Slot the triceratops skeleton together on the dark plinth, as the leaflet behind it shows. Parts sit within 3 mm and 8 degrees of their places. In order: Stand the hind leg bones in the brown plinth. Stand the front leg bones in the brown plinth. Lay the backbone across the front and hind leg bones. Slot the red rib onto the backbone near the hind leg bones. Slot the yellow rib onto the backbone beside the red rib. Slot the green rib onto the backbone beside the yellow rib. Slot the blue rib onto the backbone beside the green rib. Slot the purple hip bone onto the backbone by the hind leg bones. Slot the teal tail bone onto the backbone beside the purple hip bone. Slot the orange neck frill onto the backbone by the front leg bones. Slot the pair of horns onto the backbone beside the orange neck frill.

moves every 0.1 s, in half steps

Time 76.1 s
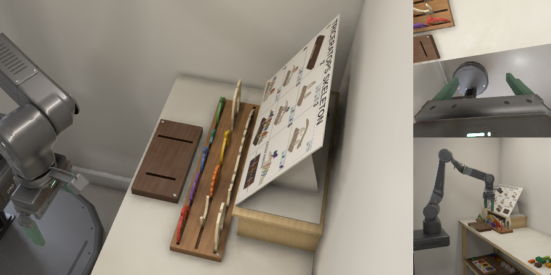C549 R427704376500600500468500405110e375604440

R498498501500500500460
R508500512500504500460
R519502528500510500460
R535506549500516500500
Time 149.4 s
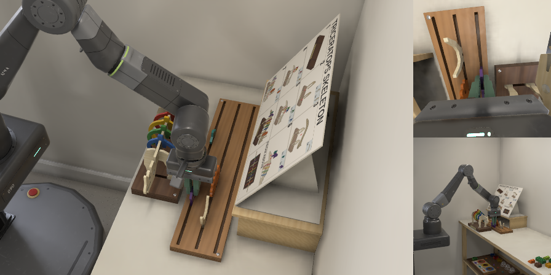C549 R491757426501600500403501525007e429633450

hold
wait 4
R499478498
R499456498501500502500
R499426498
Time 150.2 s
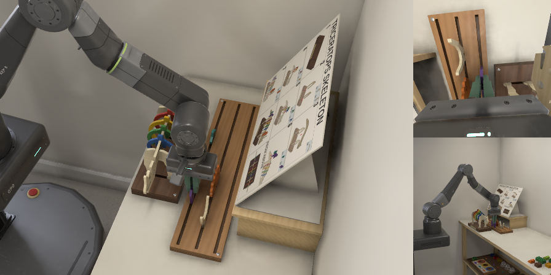C549 R491752425500600500403500525005e427631450

R498410501
R497404503500498500500
R498412507500494500500
R496428517500484500500
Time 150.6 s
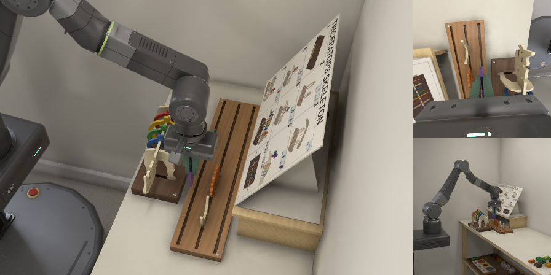C549 R491733426500600500403500523005e418623451

R494442532500474500500
R491452548500462500500
R489458560500450500500
R487460573500438500500
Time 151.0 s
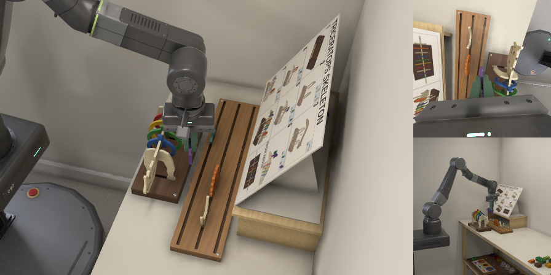C549 R490723435500600500400500496005e411618456

R486458581501430502500
R486456584501428502500
R486458584500428500500
R484458585500428500500
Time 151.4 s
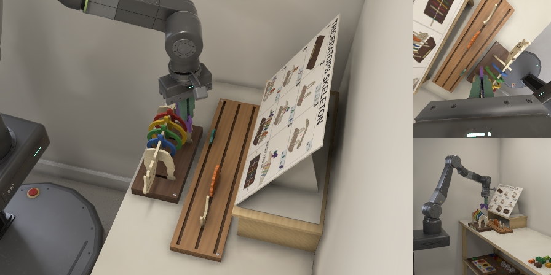C549 R487714453500600500416500447005e405614463

R484456585501428502500
R486458581501430502500
R487464576503434500500
R487476562503446500500
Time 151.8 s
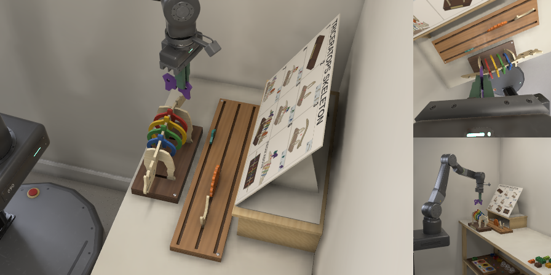C549 R485705471499600500453500412005e399611469

R490494546500460500500
R494518529500474500500
R495540518500484500500
R497564508500492500500
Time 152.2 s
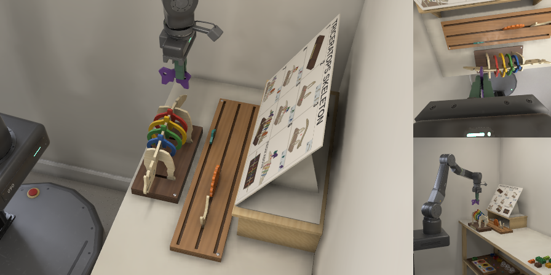C549 R484709478499600500474500403005e400612472

R497576503
R499564498
R497542497
R496520498
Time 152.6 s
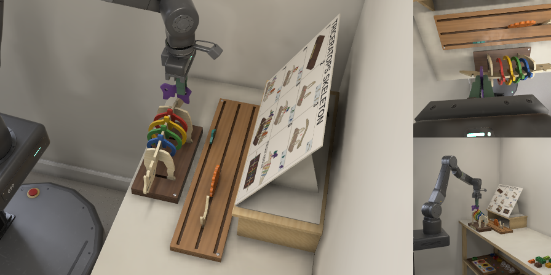C549 R484721479499600500475499403005e405615474

R497506500
hold
hold
R497502497
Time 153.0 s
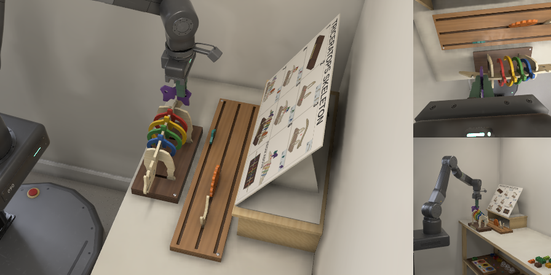C549 R484723479499600500475500403005e406615474

R499506496
R499508496
R499508498
R497510500496500501500
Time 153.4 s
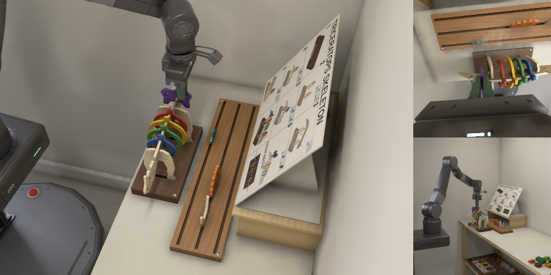C549 R484725478499600500475499403005e407616474

R496512501490500501500
R498512501
R497512500496500501500
R497512497
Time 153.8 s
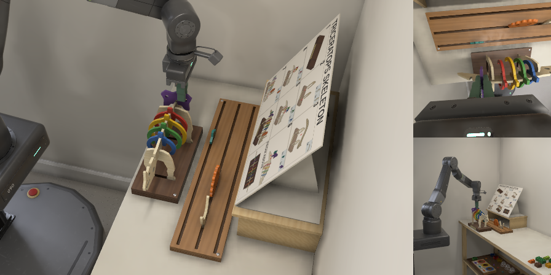C549 R484728479498600495475494403005e408617476

R496512495
R496514495
R496516495
R497516497
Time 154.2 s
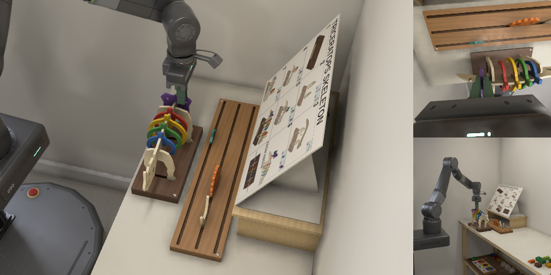C549 R484730478498600495475494403005e409618476

R497516497
R497514497
R497510497
R497504497502500499500
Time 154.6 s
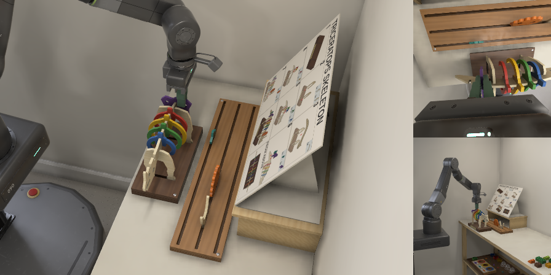C549 R484732478498600495475494403005e410619476

R499500498504500499500
R498498501504500499500
R500496503503500497500
hold
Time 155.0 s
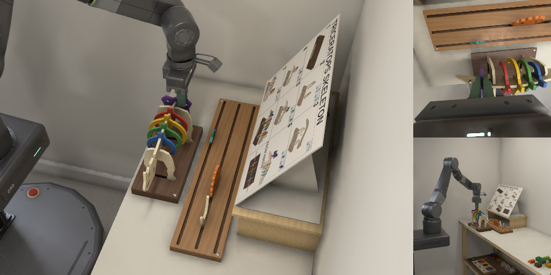C549 R484732479499600497475497403005e410618476

R498498501
hold
hold
R497498500501500502511
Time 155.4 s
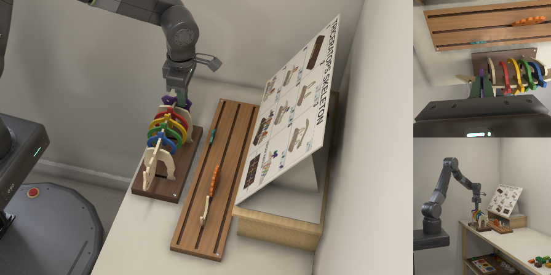C549 R484732479499600497475497403005e410618476

hold
hold
hold
hold
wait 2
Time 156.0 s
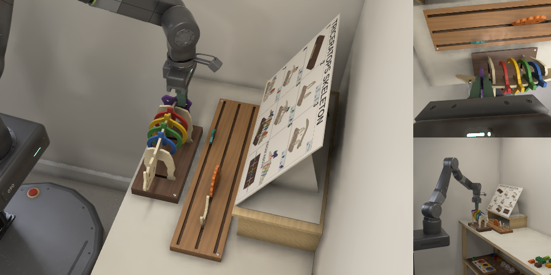C549 R484732479498600497475497403010e410618476

hold
hold
hold
R499476498500500497500
R499454498
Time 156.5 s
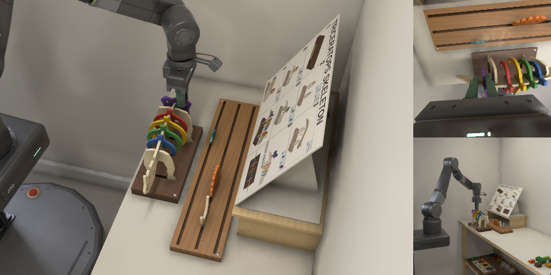C549 R484731479499600497475497403016e409618476

R499436498499504498500
R500436497500508500500
R506452498500518500500
R513476499500530500500
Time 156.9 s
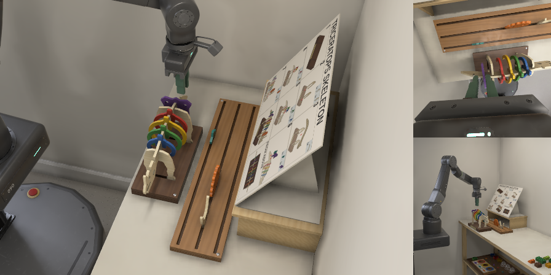C549 R485718479500600497468497405016e404614474

R518502500500544500500
R524516500502556499500
R528526499502566499500
R531530499502570499500
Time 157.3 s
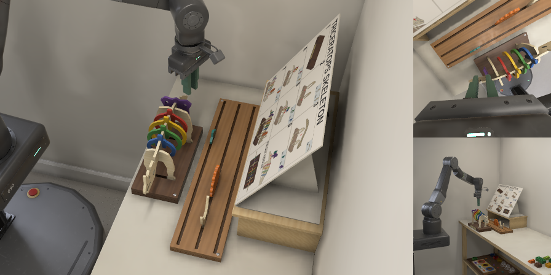C549 R489720479499600498439498420016e410618475

R533532498502572499500
R533532498502574499500
R533534498502574499500
R533534498500572497500
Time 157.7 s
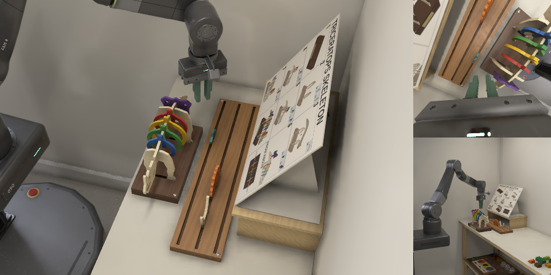C549 R498729479498600499405498469016e418624475

R530532498500568497500
R527532500500562497500
R521536500502550499500
R516542500500538500500
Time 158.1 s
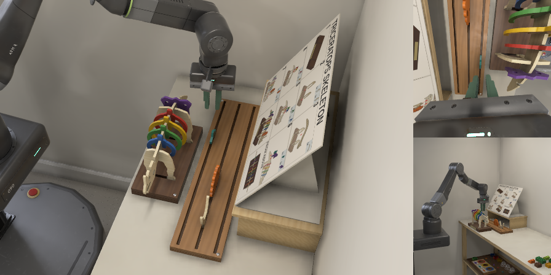C549 R504736479499600500401500514016e424630476

R509556498500524500500
R502568499499512498500
R499560498
R499542498
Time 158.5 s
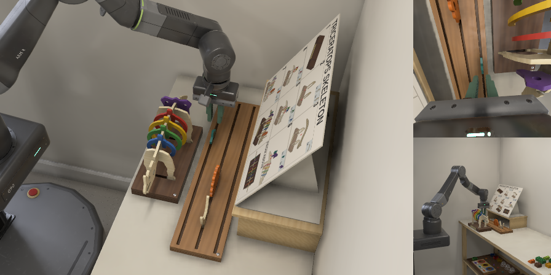C549 R505749478499600499403499525016e430636478

R499520498
hold
hold
hold
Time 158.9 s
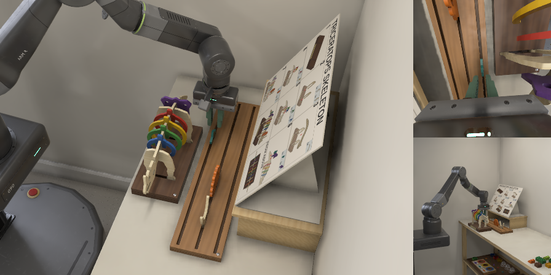C549 R505752478500600499403500525016e432637478

R499512498502500499500
R497528500
R497536500502500499500
R497532500
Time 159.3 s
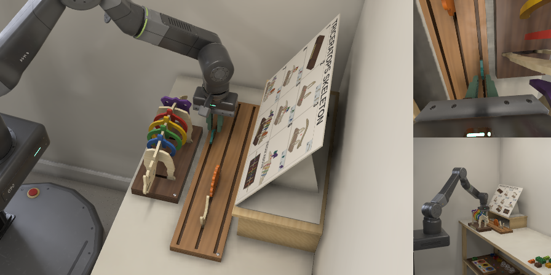C549 R505758479500600500403500525016e433639478

R496524498
R496514498
R496506498
hold
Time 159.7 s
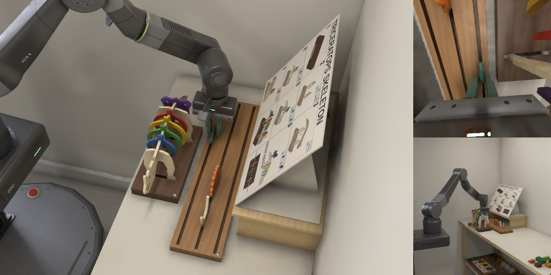C549 R505761478500600500403500525016e435641478

hold
R497498500500500500484
hold
hold
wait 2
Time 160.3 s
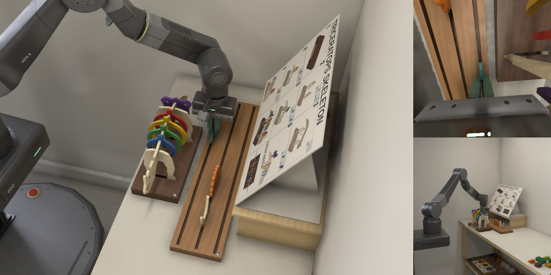C549 R505761479500600500403500525005e435641479

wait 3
R499478498
R499456498
R499426498
R499408498500498500500
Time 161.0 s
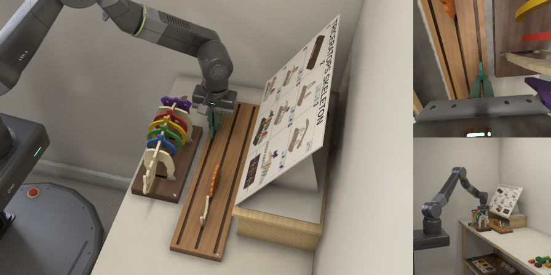C549 R505753478500600500403500525005e431637478

R497402500500496500500
R493412501500492500500
R487430503500482500500
R480450507498470501500
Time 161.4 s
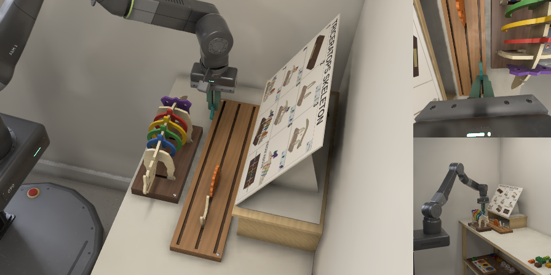C549 R504736479501600500402501521005e423629476

R473468508498458501500
R467478511500450500500
R461480513500440500500
R457480514500432500500
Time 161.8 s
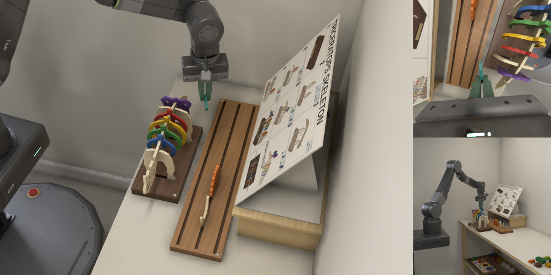C549 R497729481500600500402500482005e417623477

R454480514500426500500
R452480515500426500500
R452480515498426501500
R454482514498428501500
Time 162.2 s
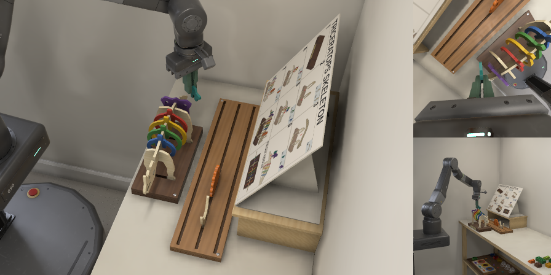C549 R489726485501600500421500439005e409618477

R457484514500432500500
R461486513500436500500
R467498511500448500500
R474510507500462500500
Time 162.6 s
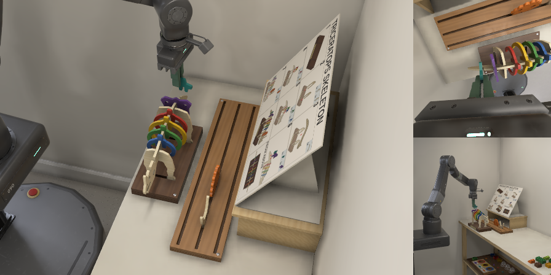C549 R480723488501600499463500407005e402614477

R484520503500476500500
R491526502500488500500
R494518500500496500500
R497506500500498500500
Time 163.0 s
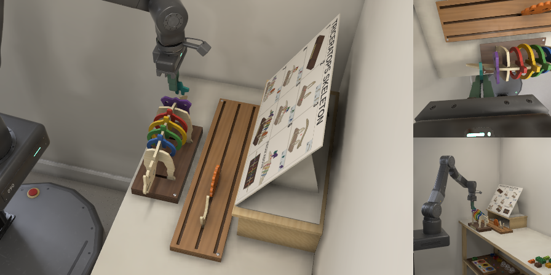C549 R478728489501600499474500403005e403615478

R499498498
hold
R497500497
R498504494
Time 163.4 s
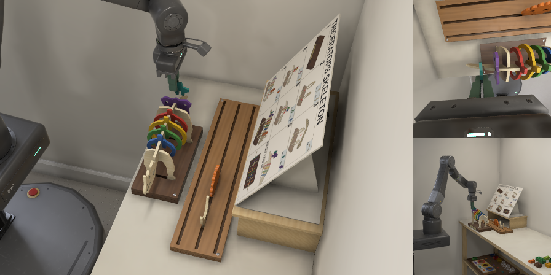C549 R478728489501600499475499403005e403615478

R498508491
R499510493
R499512498499500498500
R500514503493500501500
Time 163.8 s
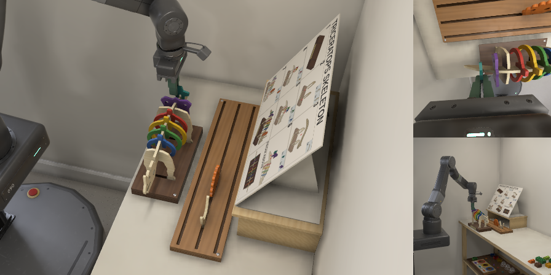C549 R478731488501600498474499403005e405616479

R501514507486500502500
R499516508486500505500
R498516504490500504500
R497516500494500502500
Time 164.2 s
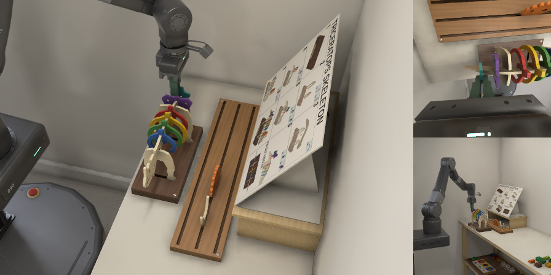C549 R479734490498599490475490404005e408618482

R496516498
R497516497
R497516497
hold
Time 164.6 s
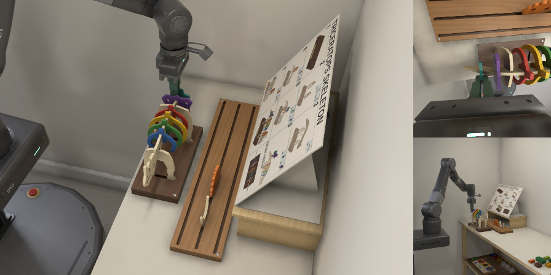C549 R478736490498599489475489404005e409619483

R499512496
hold
hold
R497506497
R497512497
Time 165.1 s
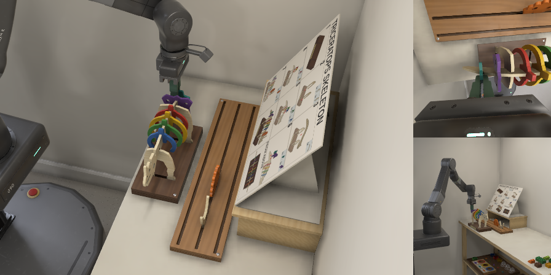C549 R478737490498599489475489404005e409620484

R497514497
R497512497
R499504496504500499500
R498498494509500498500
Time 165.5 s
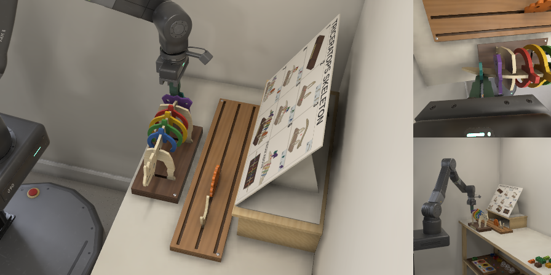C549 R478739489499599490475490404005e410620483

R498494494511500498500
R497492497511500498500
R499492498509502498500
hold
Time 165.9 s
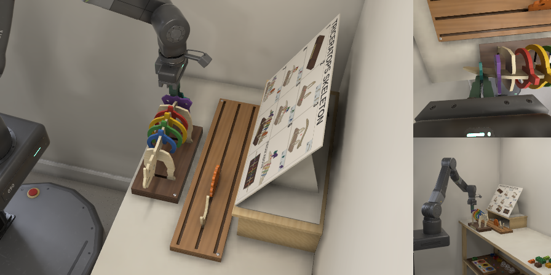C549 R478738489500600497474497403005e409619481

hold
hold
R496492498
R494490500500498497500
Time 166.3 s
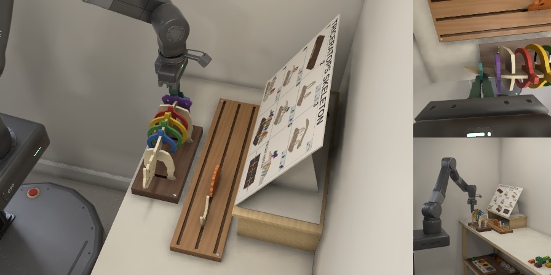C549 R478737489500600498474498403005e408618481

R494488500502498496500
R496488498503500497500
R496492495
R496496493503500500500
